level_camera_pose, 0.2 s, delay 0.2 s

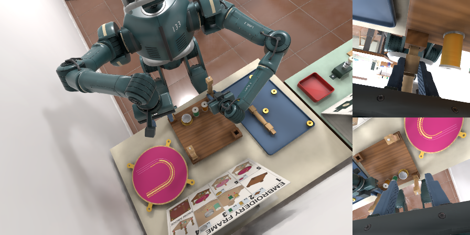R -166 635 261, 0 100 0, -96 0 -27, 48. L 0 903 485, -39 55 74, -88 1 -47, 23. Base. Camera 982, -17 91 38, 98 18 0
R458659315500600500404500473048 L500726371461555574412501453023 B500500500

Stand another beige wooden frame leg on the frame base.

L500730371461555574412500453000
